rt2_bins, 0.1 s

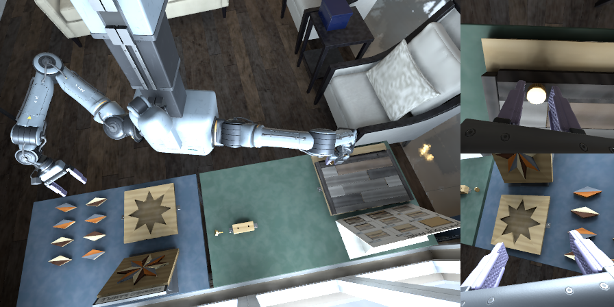R 294 -436 342, 35 45 -82, 56 -80 -20, 94. L -39 781 55, 0 0 -100, -11 99 0, 37. Base. Camera 520 306 1331, -40 -7 -91, -10 99 -4

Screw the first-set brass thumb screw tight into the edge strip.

0 128 128 128 128 128 128 0 128 128 128 128 128 128 254 128 128 128
